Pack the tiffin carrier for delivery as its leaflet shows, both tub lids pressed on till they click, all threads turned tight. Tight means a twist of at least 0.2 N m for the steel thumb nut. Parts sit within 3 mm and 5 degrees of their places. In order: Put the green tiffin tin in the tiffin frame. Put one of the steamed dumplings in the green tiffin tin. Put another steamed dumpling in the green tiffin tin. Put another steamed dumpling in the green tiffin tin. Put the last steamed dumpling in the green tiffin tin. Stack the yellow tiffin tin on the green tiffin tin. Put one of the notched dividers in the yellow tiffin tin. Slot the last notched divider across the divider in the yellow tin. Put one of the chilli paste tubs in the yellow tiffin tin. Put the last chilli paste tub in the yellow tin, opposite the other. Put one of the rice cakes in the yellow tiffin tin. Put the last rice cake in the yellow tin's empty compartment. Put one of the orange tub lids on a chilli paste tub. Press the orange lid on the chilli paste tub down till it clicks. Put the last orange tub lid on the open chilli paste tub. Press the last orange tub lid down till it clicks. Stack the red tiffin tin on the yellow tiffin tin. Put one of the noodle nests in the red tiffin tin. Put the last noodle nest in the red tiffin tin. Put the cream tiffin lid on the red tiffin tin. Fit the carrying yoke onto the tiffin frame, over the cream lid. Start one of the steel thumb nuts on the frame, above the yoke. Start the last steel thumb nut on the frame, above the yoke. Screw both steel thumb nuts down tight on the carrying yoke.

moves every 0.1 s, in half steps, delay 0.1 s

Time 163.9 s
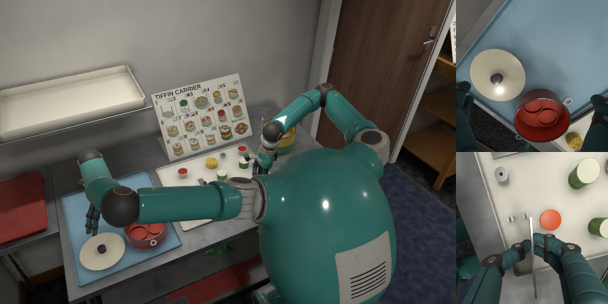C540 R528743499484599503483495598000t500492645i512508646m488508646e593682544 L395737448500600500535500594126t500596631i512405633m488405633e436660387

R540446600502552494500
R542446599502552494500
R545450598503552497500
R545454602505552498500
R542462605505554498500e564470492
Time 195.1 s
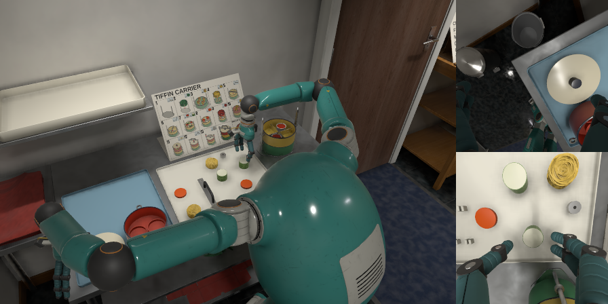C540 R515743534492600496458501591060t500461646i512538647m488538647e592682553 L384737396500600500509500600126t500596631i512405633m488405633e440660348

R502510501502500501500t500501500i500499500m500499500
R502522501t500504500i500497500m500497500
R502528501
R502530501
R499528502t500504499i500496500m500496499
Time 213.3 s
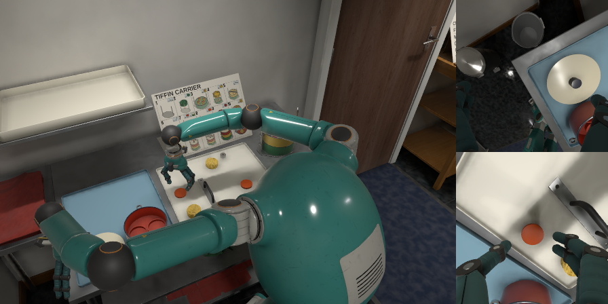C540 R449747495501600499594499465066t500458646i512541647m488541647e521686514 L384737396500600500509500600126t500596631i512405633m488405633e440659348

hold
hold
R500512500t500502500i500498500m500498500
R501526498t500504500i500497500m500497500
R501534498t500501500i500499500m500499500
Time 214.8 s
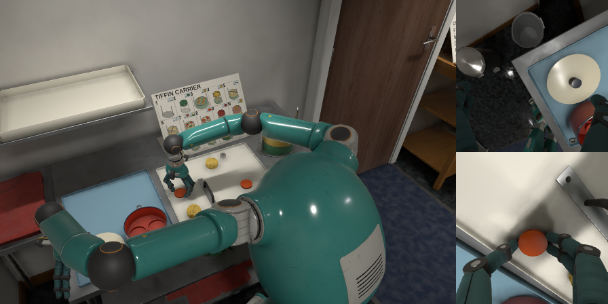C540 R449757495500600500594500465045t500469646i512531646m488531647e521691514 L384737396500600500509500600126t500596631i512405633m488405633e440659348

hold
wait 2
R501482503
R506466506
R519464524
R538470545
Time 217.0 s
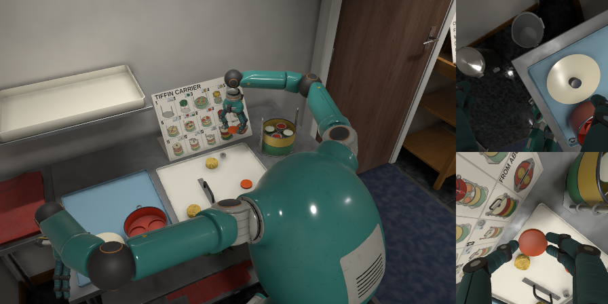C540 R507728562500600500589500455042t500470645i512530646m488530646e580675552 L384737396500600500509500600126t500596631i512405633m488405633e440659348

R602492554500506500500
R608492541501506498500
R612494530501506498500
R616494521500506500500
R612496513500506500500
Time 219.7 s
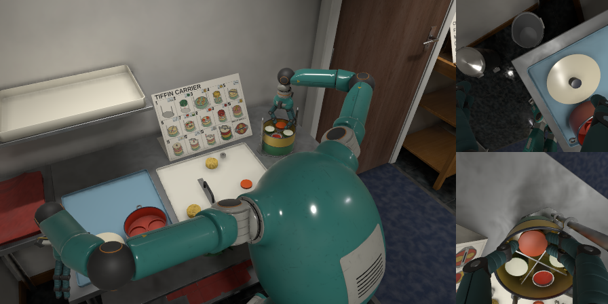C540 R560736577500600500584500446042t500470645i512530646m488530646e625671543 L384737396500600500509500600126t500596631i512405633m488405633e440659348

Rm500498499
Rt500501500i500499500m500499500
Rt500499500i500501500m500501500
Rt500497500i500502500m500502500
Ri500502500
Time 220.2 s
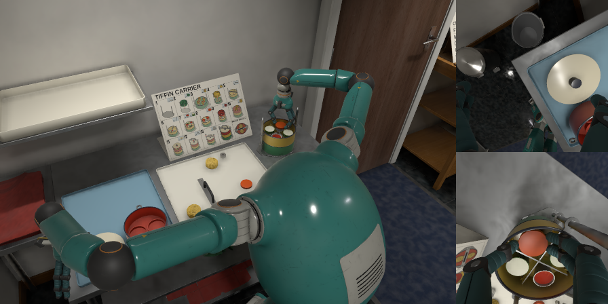C540 R559736578500600500584500446044t500470646i512530646m488531647e625671544 L384737396500600500509500600126t500596631i512405633m488405633e440659348

hold
Ri500500499
Rt500498500i500499500
hold
Rt500498500
Rt500498500
hold
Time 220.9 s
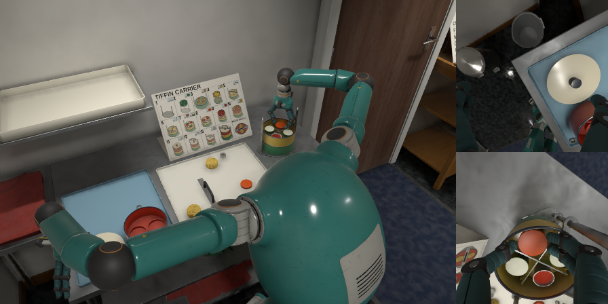C540 R559736578500600500584500446046t500468645i512531646m488532646e625671544 L384737396500600500509500600126t500596631i512405633m488405633e440659348

R499492502
R499480502t500500501m500499500
R500480500t500502500i500499500m500498500
Rt500507499i500496500m500495500
R500498500t500511497i500492499m500492499
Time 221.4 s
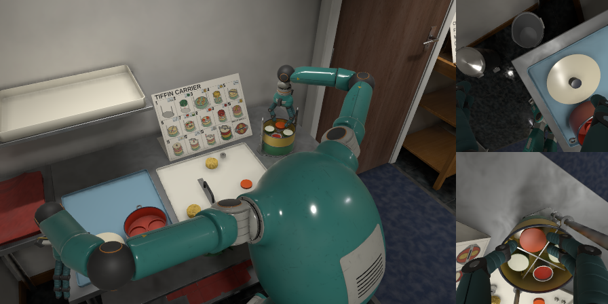C540 R559733578500600500584500446045t500469646i512530646m488531646e625670544 L384737396500600500509500600126t500596631i512405633m488405633e440659348

Rt500501500i500499500m500499500
Rt500503501i500496501m500496501
Ri500497501m500496501
Rt500504500
Rt500504500i500495500m500494500
Rt500501500i500499500m500498500
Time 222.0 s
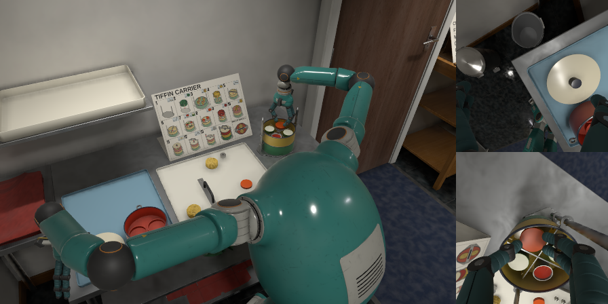C540 R559733578500600500584500446030t500476645i512524647m488524647e625670544 L384737396500600500509500600126t500596631i512405633m488405633e440659348

Rt500507498i500494498m500494498
Rt500500501i500499500m500499500
Rt500505499i500496499m500495499
Rt500499501i500501501m500501501
Ri500500501
R500508500m500501501
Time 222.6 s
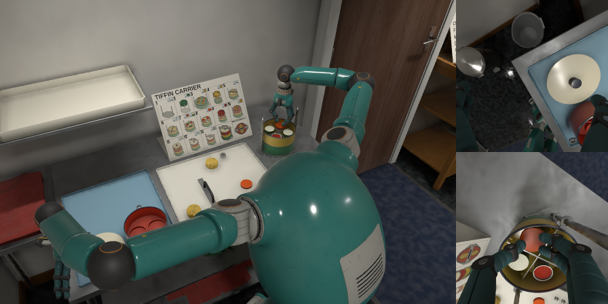C540 R559733578500600500584500446020t500481645i512519646m488518646e625670544 L384737396500600500509500600126t500596631i512405633m488405633e440659348

R500518500
R500522500
R500524500
R500526500
hold
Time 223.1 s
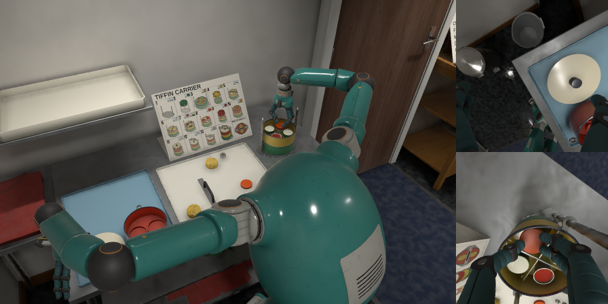C540 R559735578500600500584500446022t500480645i512519646m488519647e625671544 L384737395500600500509500600126t500596631i512405633m488405633e440659348

R502508501i500499500
R502488501
R500482500
R500486500
hold
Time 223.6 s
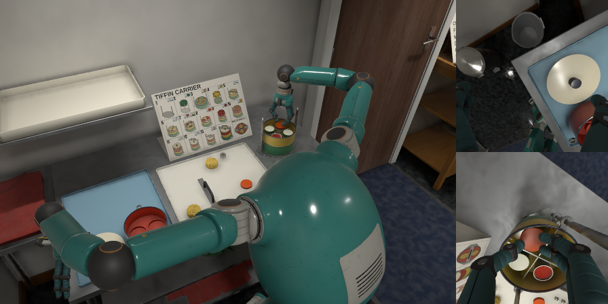C540 R559732578500600500584500446021t500480645i512519646m488519647e625670544 L384737396500600500509500600126t500596631i512405633m488405633e440659348

R500498500
R500500500
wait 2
R493484496500498500500i500501500m500501499
R485466488500496500500t500498500i500503500m500502499e491488501
R469452474500492500500e484482503
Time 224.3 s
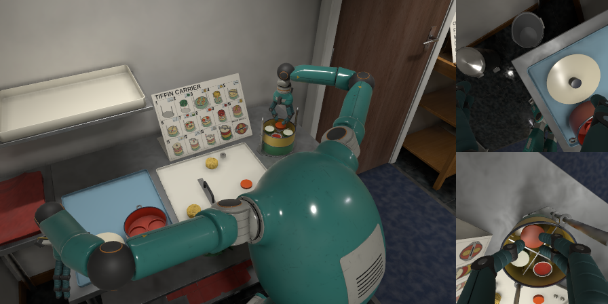C540 R558730577500600500585500447022t500480645i512519646m488519647e625670544 L384736396500600500509500600126t500596631i512405633m488405633e440659348

R454442463500488500500t500496500i500504500m500504500e471486509
R440436452500484500500
R432436445500482500500t500496500i500504500m500504500
R426440439500480500500t500497500m500503500
R423450434500478500500t500496500i500504500m500504500
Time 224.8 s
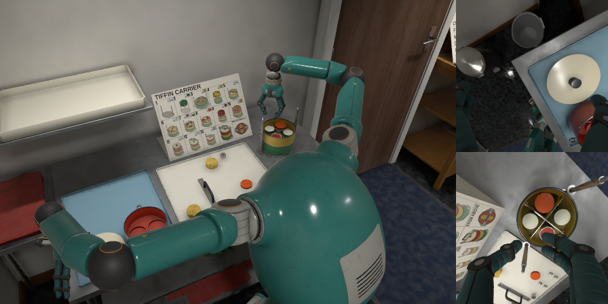C540 R543713565500600500591500459032t500475646i512524646m488524646e616666546 L384736396500600500509500600126t500596631i512405633m488405633e440659348

R421468428500474500500
R420488426500472500500t500496500i500504500m500504500
R420510424498472499500e423500509
R425528423498472499500t500496500i500504500m500504500
R426540426499472502500
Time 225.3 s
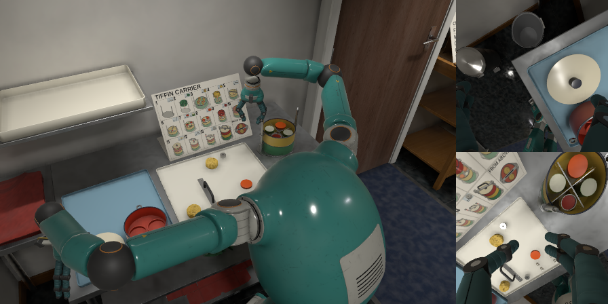C540 R521709545500600500599500484042t500470646i512529647m488529646e595665551 L384737396500600500509500600126t500596631i512405633m488405633e440659348

R427548428499472502500t500496500i500504500m500504500
R427552428500472500500
R429552431500474500500t500496500i500504500m500504500
R426550432499474502500m500504500
R424548432499474502500t500496500i500504500m500504500e415520475
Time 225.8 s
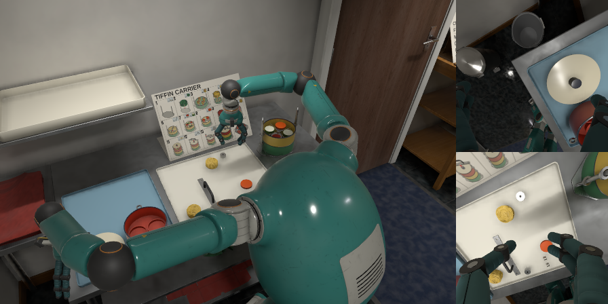C540 R500723526501600500600499510052t500465646i512534646m488534646e572672550 L384737396500600500509500600126t500596631i512405633m488405633e440659348

R427546435499474502500m500503500
R434540441499478502500t500497500i500503500m500503500
R448534455499484502500
R465522471499488502500t500499500
R484510486
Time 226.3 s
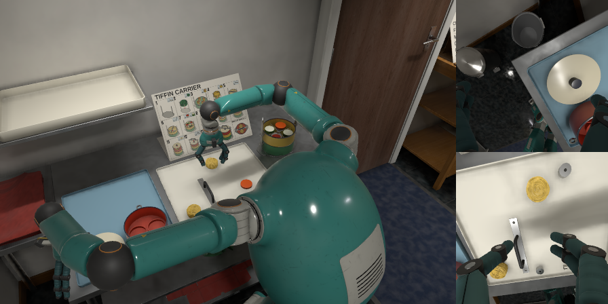C540 R482734511500600500595500530059t500461646i512537646m488538646e550678542 L384737396500600500509500600126t500596631i512405633m488405633e440659348

R496504494
hold
hold
hold
B499496500
B497489499
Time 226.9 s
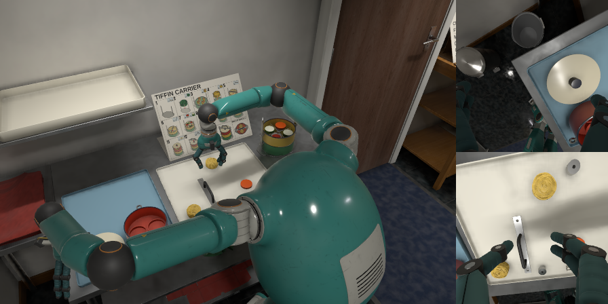C540 R480735510500600500595500531060t500461645i512538646m488538646e548679541 L384737396500600500509500600126t500596631i512405633m488405633e440659348

B495482499
B493476498
B492471498
B492469498
B491468498
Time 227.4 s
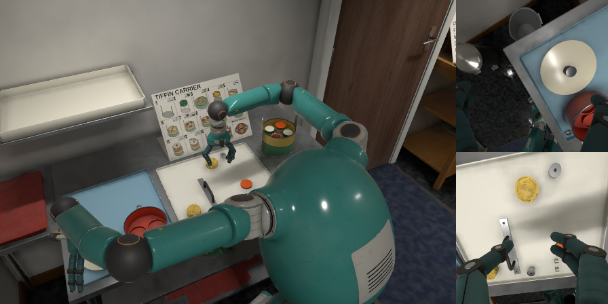C540 R491735515500600500595500531060t500461645i512538646m488538646e559679546 L394737401500600500509500600126t500596631i512405633m488405633e449659353

B491470498
B493473499
B494477499
B495483499
B497491499
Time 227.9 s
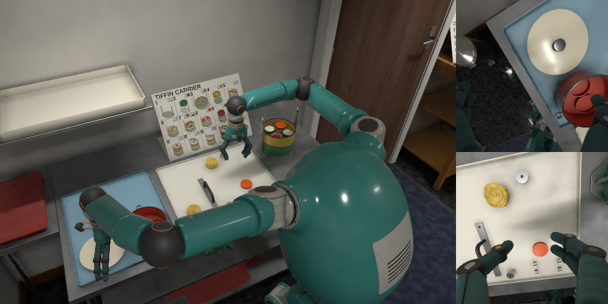C540 R507735522500600500595500530060t500461645i512538646m488538646e575679553 L409736409500600500510500600126t500596631i512405633m488405633e464659361

hold
hold
hold
hold
hold
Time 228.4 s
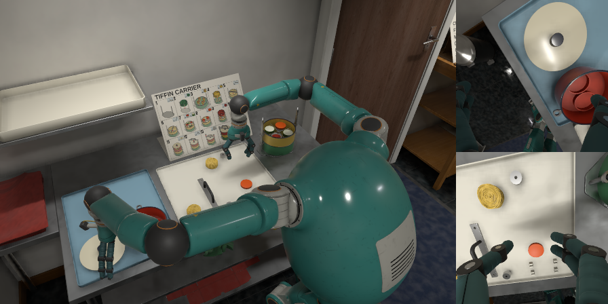C540 R509735523500600500595500530060t500461645i512538646m488538646e577679553 L411737410500600500510500599126t500596631i512405633m488405633e466659362

hold
hold
R505506487500474500500t500499500i500501500m500501500
R511514474500448500500t500498500i500502500
R512518470500436500500
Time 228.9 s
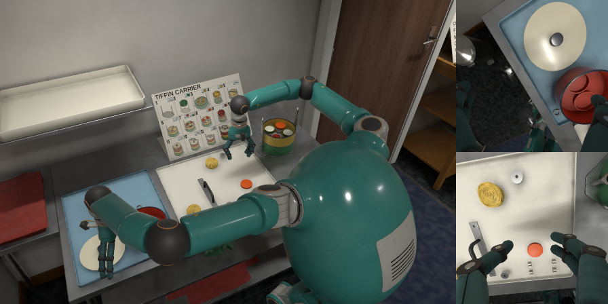C540 R509735522500600500593500538060t500461645i512538646m488538646e577679553 L411737410500600500510500599126t500596631i512405633m488405633e466659362

R512518470500434500500i500502500m500502500
R512518470499434502500
R514520473499434502500t500499500
R513520475500434500500i500501500
R512520472500432500500t500498500i500502500m500502500
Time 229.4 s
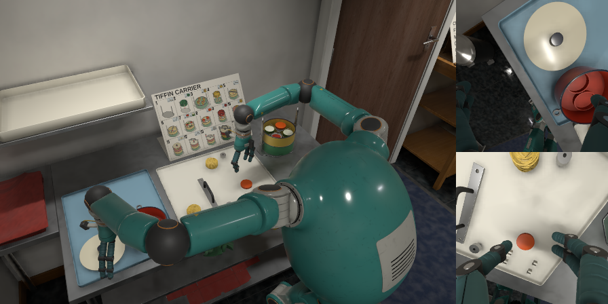C540 R513740514500600500553500585063t500459645i512540646m488540646e576682553 L411737410500600500510500599126t500596631i512405633m488405633e466659362

R512522472500434500500
R514522473500436500500
R513520475500442500500
R508516482499456502500
R505510491500476500500
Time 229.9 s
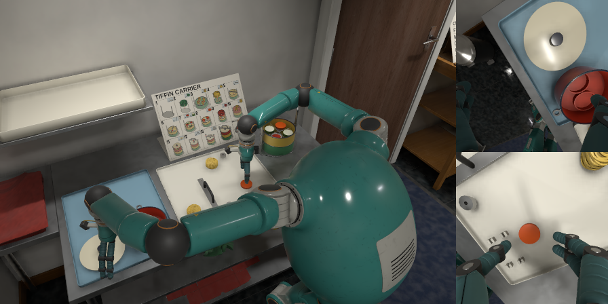C540 R516746506500600500494500600067t500457645i512541646m488541646e574686552 L411737410500600500510500599126t500596631i512405633m488405633e466659362

hold
R500500500500500500500
hold
hold
R500512500t500501500i500499500m500499500
R498526499t500504500i500497500m500497500
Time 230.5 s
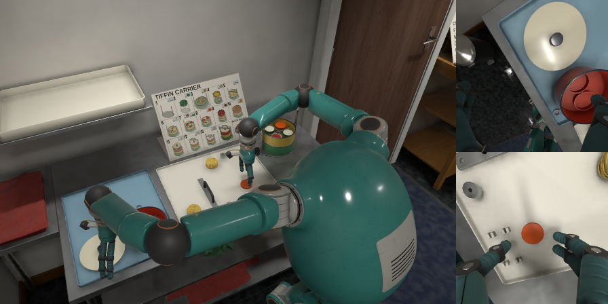C540 R516748505500600500483500599067t500457645i512541646m488541646e574687552 L411737410500600500510500599126t500596631i512405633m488405633e466659362

R498532499498500499500t500503500
R498532499t500503500
R500530500t500503500i500497500m500497500
R500526500t500501500i500499500m500499500
R500514500t500504500i500497500m500497500
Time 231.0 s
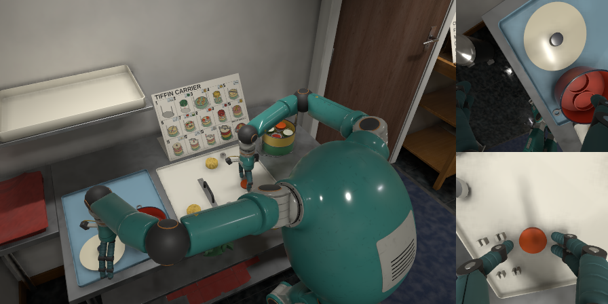C540 R516756505501600500483500599059t500462646i512538646m488538646e574692551 L411737410500600500510500599126t500596631i512405633m488405633e466659362

Rt500501500
Rt500503500i500497500m500497500
Rt500504500i500497500m500497500
hold
Rt500505500i500493500m500493500
Rt500505500i500495500m500495500
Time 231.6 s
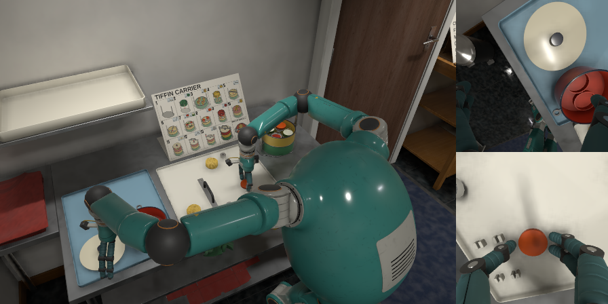C540 R516757505500600500483500599051t500466646i512535646m488534646e574693551 L411737410500600500510500599126t500596631i512405633m488405633e466659362

Rt500505500i500495500m500495500
Rt500501500i500495500m500495500
Rt500502500i500499500m500499500
Rt500504499i500498500m500498500
hold
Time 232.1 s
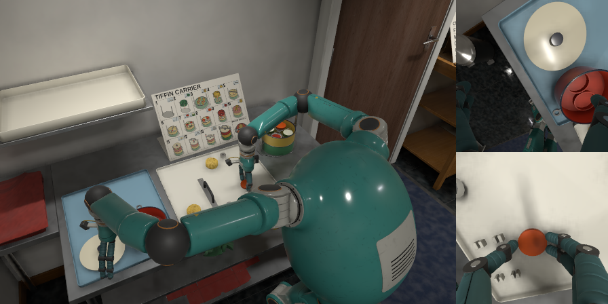C540 R516757505500600500483500599043t500470646i512530647m488530647e574693551 L411737410500600500510500599126t500596631i512405633m488405633e466659362

Rt500505499
Ri500497499m500497499
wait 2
R501484503
R504466506500498500500
R515460518499490502500
R529462533499482502500t500502500i500498500m500498500e538468526
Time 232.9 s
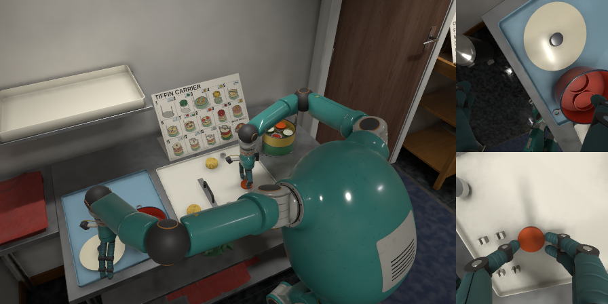C540 R517754506500600500483500599037t500473645i512528646m488528646e575690552 L411737410500600500510500599126t500596631i512405633m488405633e466659362

R545458547500474500500t500500501i500498501m500498501
R533472534501480498500t500502500i500499500m500499500
R511490512t500499500
R500500500500500500500i500499500m500499500
Rt500499500
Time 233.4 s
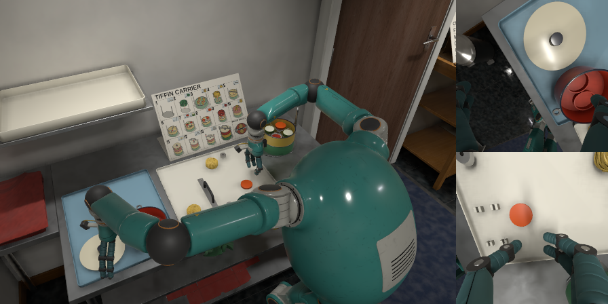C540 R524745514500600500468500595034t500475645i512526646m488526646e584684557 L411736410500600500510500599126t500596631i512405633m488405633e466659362

hold
Rt500497500i500502500m500502500
R496496494500498500500
R491494490t500495500i500505500m500505500
R489494488500498500500
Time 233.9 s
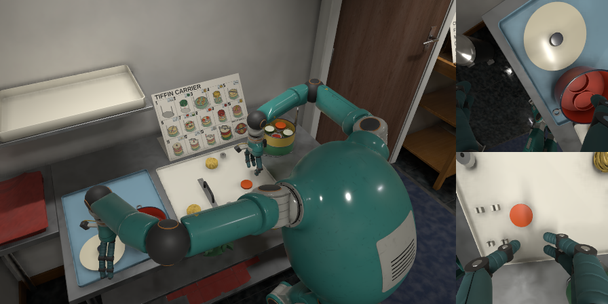C540 R524745513500600500467500595038t500472645i512526646m488527646e584684557 L411737410500600500510500599126t500596631i512405633m488405633e466659362

R489496488500496500500t500495500i500506500m500506500
R487496487500496500500t500496500
R484498484500496500500t500495500i500506500m500505500
R482502483500494500500t500496500m500504500
R484506484500492500500t500495500i500505500m500505500
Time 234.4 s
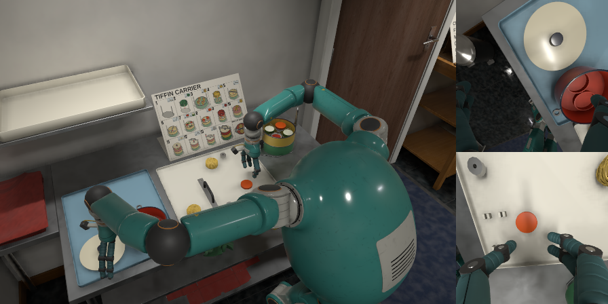C540 R520744509500600499464500593051t500465645i512533646m488533646e579684555 L411737410500600500510500599126t500596631i512405633m488405633e466659362

R487508487502494501500t500495500i500505500m500505500
R489510488502496501500t500495500i500505500m500505500
R489514488500496500500t500496500i500504500m500504500
R491516490m500503500
R496510494500498500500
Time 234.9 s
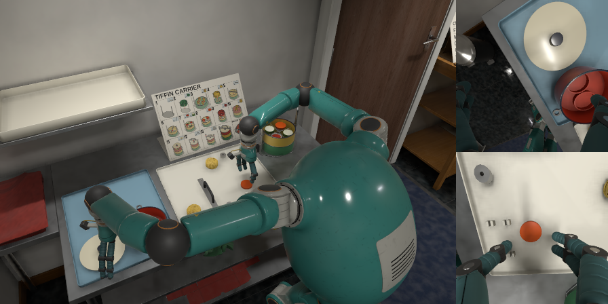C540 R516747506500600500459500591064t500459645i512540646m488540646e575685552 L411737410500600500510500599126t500596631i512405633m488405633e466659362

hold
hold
hold
hold
R502512501t500502500i500499500m500499500
R502526501t500504500i500497500m500497500
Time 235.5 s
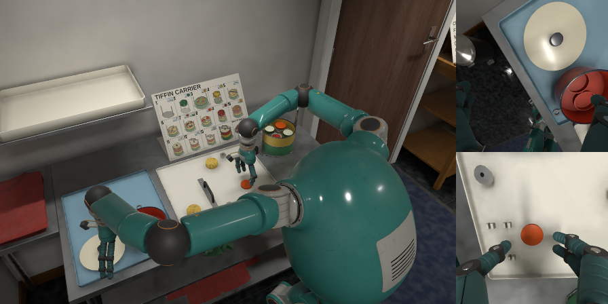C540 R516748505500600500458500591067t500457645i512541646m488542646e574686552 L411737410500600500510500599126t500596631i512405633m488405633e466659362

R503532499t500501500i500499500m500499500
R503532499t500503500i500497500m500497500
R502530501t500503500i500497500m500497500
R500526500i500498500m500498500
R500516500t500504500i500497500m500497500
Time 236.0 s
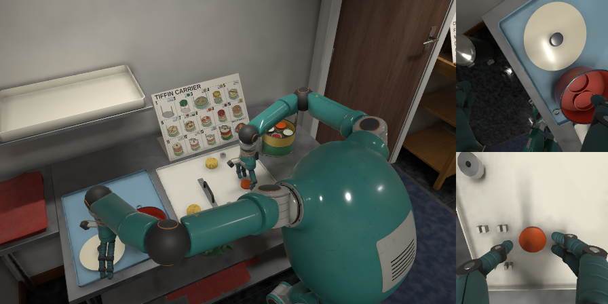C540 R516755505500600500458500591061t500460645i512539646m488539646e574691552 L411737410500600500510500599126t500596631i512405633m488405633e466659362

Rt500502500i500499500m500499500
Rt500503500i500497500m500497500
Rt500503500i500497500m500497500
hold
Rt500503500i500496500m500496500
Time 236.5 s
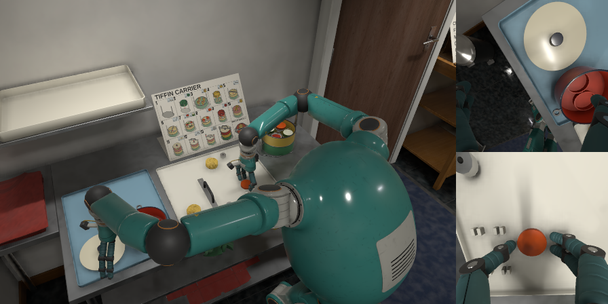C540 R516758505500600501459499591053t500466645i512536646m488536646e574692551 L411737410500600500510500599126t500596631i512405633m488405633e466659362

Rm500496500
Rt500502500i500496500m500496500
Rt500502499i500496500m500496500
R501502498498500499500t500502499
Rt500502500i500497500m500497500
R502502501t500502500i500497500m500497500
hold
Rt500502500m500497500
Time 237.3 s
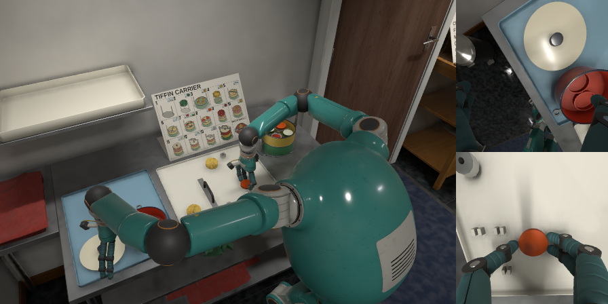C540 R516757505500600500458500591044t500470645i512531646m488532646e574692551 L411737410500600500510500599126t500596631i512405633m488405633e466659362

hold
Ri500497500
Rt500502500m500497500
R500500500
R502484501t500503500
R505468504500498500500
R514460520500492500500
R528460535500486500500
R544454551500482500500
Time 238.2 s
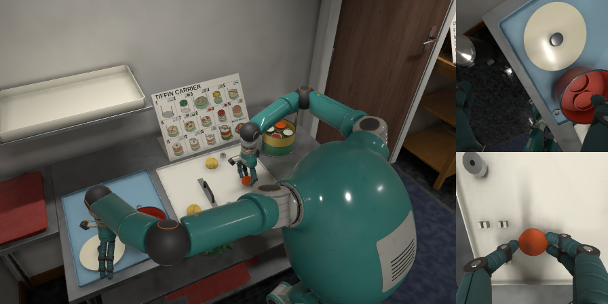C540 R518752507500600500456500590043t500470646i512530647m488530646e576688553 L411737410500600500510500599126t500596631i512405633m488405633e466659362

R557446562500478500500
R565444569500476500500t500504499i500497500m500497500
R568448568501478498500
R570450568499478497500
R571452571499478497500e599462515
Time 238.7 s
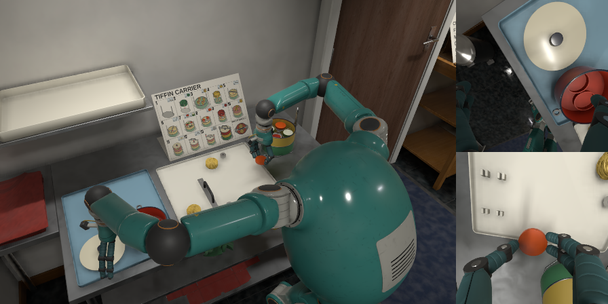C540 R534737523499600500439499579042t500471646i512530647m488530647e598680562 L411736410500600500510500599126t500596631i512405633m488405633e466659362

R570456573501480498500
R564458577500478500500t500502499i500497499m500497499
R549470585500476500500t500500501i500497500m500497500
R528480573501480498500t500501500i500498500m500498500
R511492536501490498500t500499501i500500501m500500501
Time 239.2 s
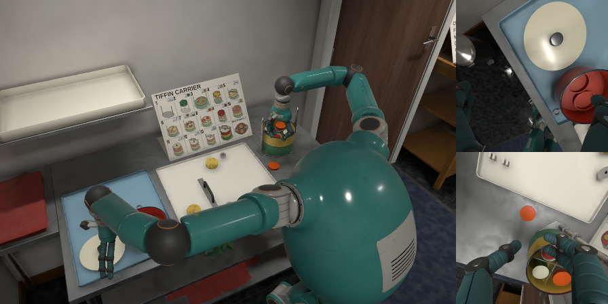C540 R552726544499600500423500564035t500474645i512526646m488526646e624672563 L411737410500600500510500599126t500596631i512405633m488405633e466659362

Ri500499500m500499500
R498500499
R498500493500500500500t500497500i500502500m500502500
R493502477t500498500
R488508462500498500500t500495500i500506500m500505500
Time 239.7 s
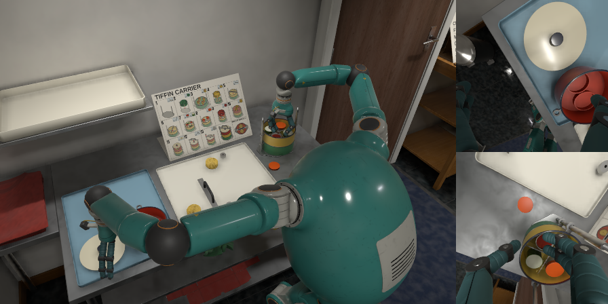C540 R554725548500600499421501561035t500473646i512525647m488526647e626672563 L411737410500600500510500599126t500596631i512405633m488405633e466659362

R484516454
R484526454500498500500t500495500i500505500m500505500
R488536462t500496500i500504500m500504500
R492542474500498500500t500495500i500505500m500505500
R496544486t500495500i500505500m500505500
